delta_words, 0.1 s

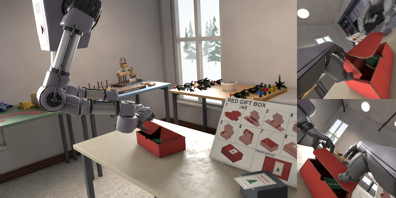R -44 436 1347, 32 71 63, 32 -71 63, 60, tips 15 9 124, 24 84 125, 5 84 125, -11 40 66, -27 37 59. L -56 484 1511, 62 75 -22, -71 66 24, 45, tips 15 -17 124, 23 -76 125, 5 -77 126, -11 -40 66, -27 -38 60. Base. Camera 1366, -2 23 97, 100 9 0

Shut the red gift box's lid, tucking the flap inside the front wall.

R right 3 down 4 away 4 tipaway 0 open 1t500500500i500500500m500500500r500500500l500500500 L left 1 down 1 near 1 tipaway 0 close 1t500500500i500503500m500500500r500500500l500500500
